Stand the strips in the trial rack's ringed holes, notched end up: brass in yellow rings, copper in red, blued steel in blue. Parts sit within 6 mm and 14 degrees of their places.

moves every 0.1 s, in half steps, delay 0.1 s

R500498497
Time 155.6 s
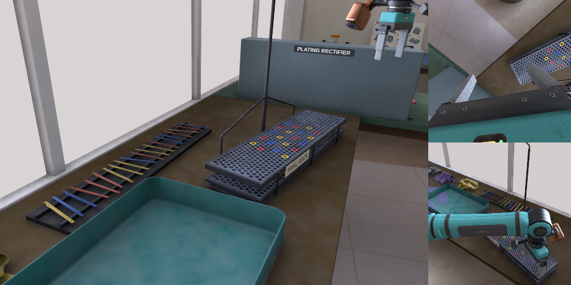C523 R637537510500600500419500441110

E490510
E466535
E434568
E409594
E401603
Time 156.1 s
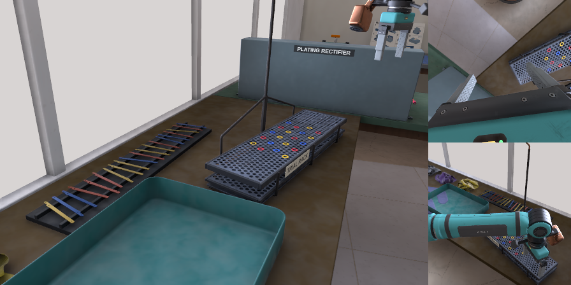C523 R637537510500600500419500441110

E413590
E442559
hold
hold
hold
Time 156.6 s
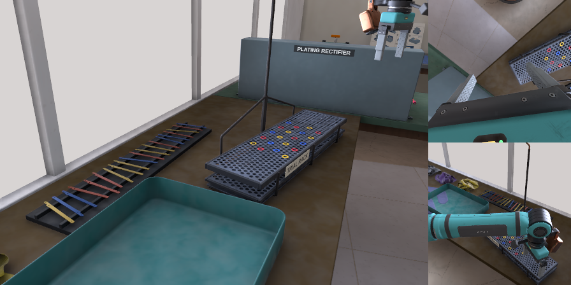C523 R637537510500600500419500441110

hold
hold
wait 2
B501507504
B502521510
B503537517
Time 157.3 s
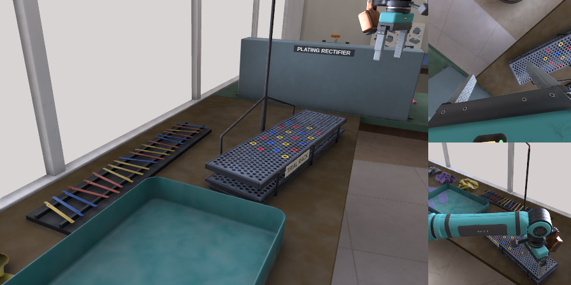C523 R634537509500600500420500441110

B504549523
B504555527
B504555528
B504551525
B503541520
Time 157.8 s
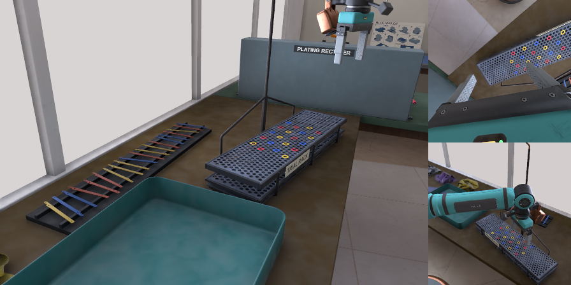C523 R595537489500600500425500433110

B502528514
B501513507
hold
R504498501
hold
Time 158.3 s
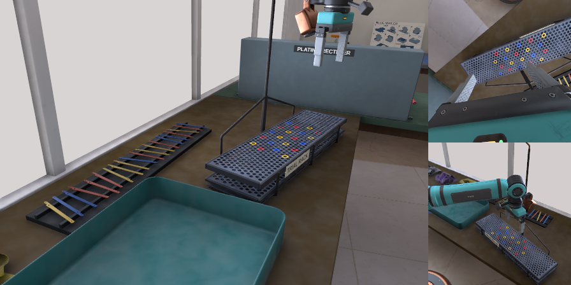C523 R582537481500600500428500431110

hold
hold
hold
R488502492506506503460
R474508484514516505460
R447518472527534515460
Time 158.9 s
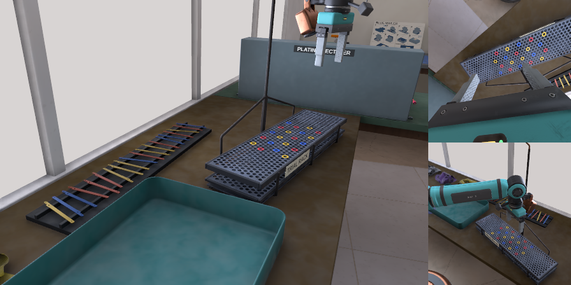C523 R581537481499600501426500432085

R420528461539548522460
R390536452547562530460
R371542448548572536478
R356546455542576539500
R350548464533576540500
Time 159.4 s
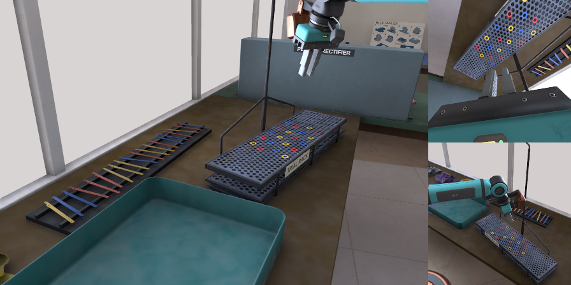C523 R562544473489594532406501467013

R352550478522574540500
R362550490512572539500
R382544500504564536500
R406536508499554530500
R437524509497538521500
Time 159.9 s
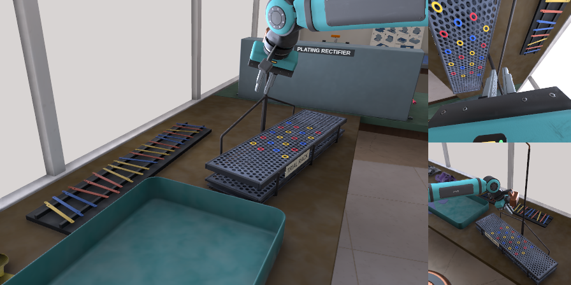C523 R533555470488586550404476517013

R460514507497524515500
hold
hold
hold
R499498498
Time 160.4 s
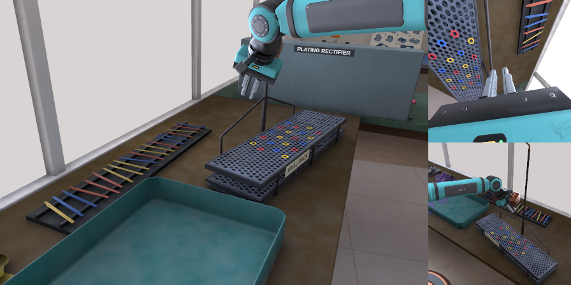C523 R526558472487586550410469531013

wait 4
R503496497
hold
hold
R501496497
hold
hold
R490502501499508504500
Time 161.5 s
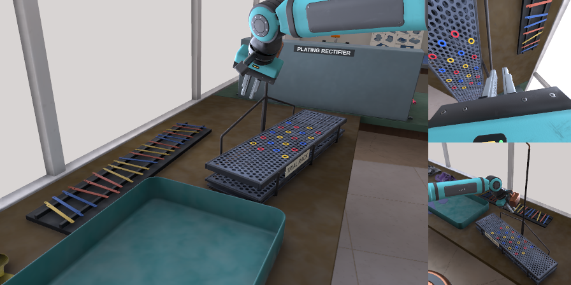C523 R526557471487586550410469531013

R477508508497518510500
R453522518492534520500
R430536529487550528500
R404550544479564540500
R386560554471574549500
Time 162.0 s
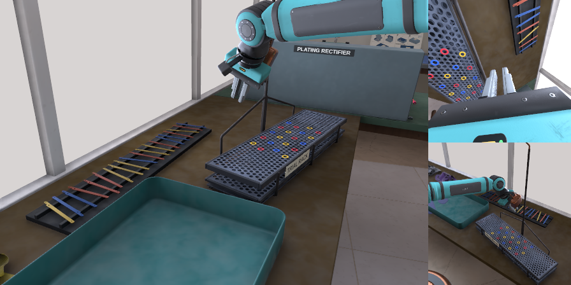C523 R518561475487587548423461550013

R378570564462578556500
R377574567454578558500
R385576566449576559500
R398576560446576561500
R421572548448574557500
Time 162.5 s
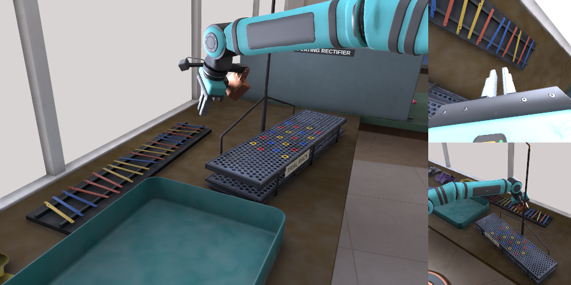C523 R492577488474592531480464591013

R445566535452570554500
R468558518460560542500
R489550505470548532500
R500536498480534521500
R503522495487520512500
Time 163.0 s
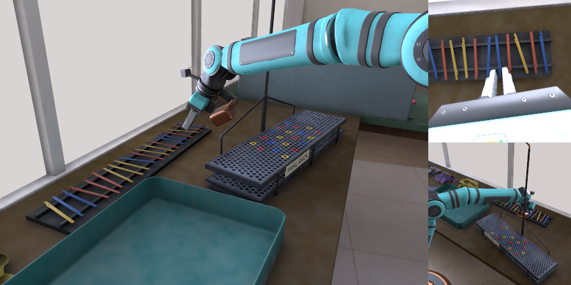C523 R483591494456588519531495595013

R503510497
hold
hold
hold
R501508497
R501518497
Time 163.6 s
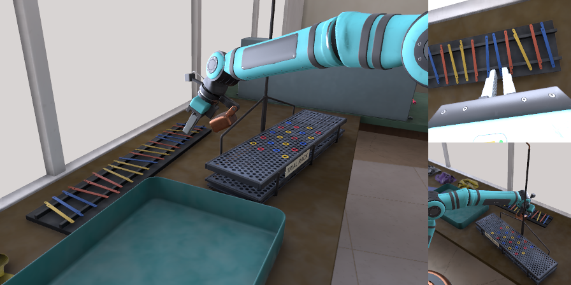C523 R483593494454587518537500593013

R499530498
R499534498
R501532497
R501524497
hold
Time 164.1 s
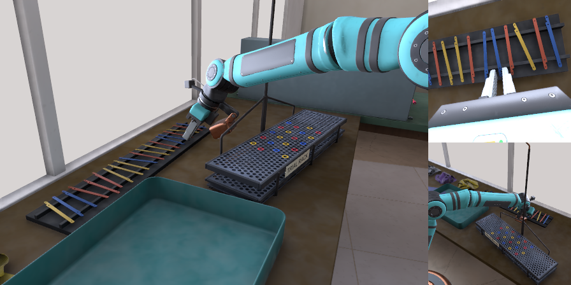C523 R483599494454587518537500593013

hold
hold
hold
R502498499501500502497
hold
R502498499500500500497
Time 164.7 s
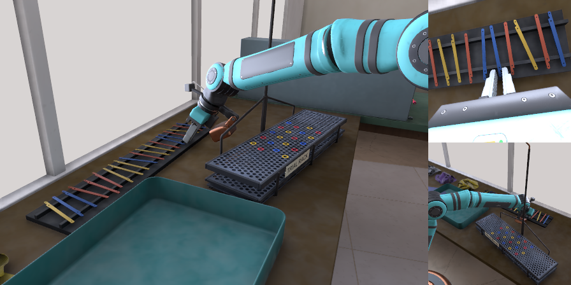C523 R483601494454587518537500593010

hold
R501498497500500500497
hold
hold
R499498498500500500508
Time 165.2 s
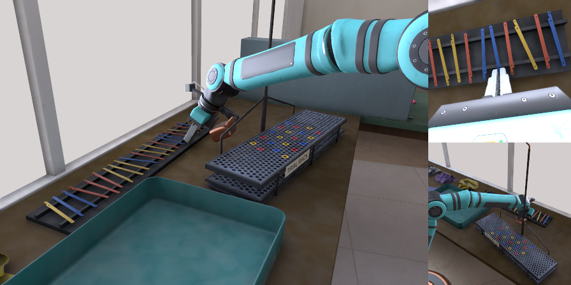C523 R483601494453586519537500593004

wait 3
R501498497500500500508
hold
hold
R502482499
R500466500502498499500
